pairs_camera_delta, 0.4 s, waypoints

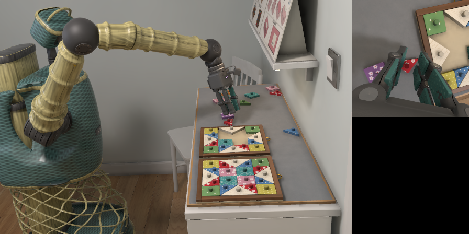R 208 -34 1526, 36 92 16, -57 35 -74, 25. Base. Camera 629, -9 -92 -37

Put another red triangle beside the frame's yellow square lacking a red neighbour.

position x=+4 y=+29 z=+10 rotation rx=+0.5 ry=+0.2 rz=-0.7 | base forward=+0 left=+0 turn_left=+0.0
